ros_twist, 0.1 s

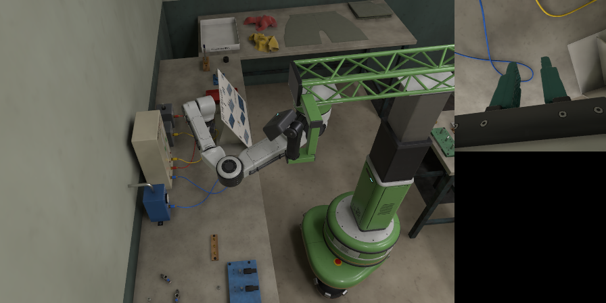R 763 -165 1073, 13 -4 -99, -24 -97 1, 30. Base. Camera 682 986 2252, -1 -67 -74, -99 9 -6

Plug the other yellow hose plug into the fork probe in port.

twist: {linear: {x: 0.003, y: 0.001, z: 0.077}, angular: {x: 0.00, y: 0.00, z: 0.00}}
gripper: {position: 0.030}
cmd_vel: {linear: {x: 0.000, y: 0.000}, angular: {z: 0.00}}
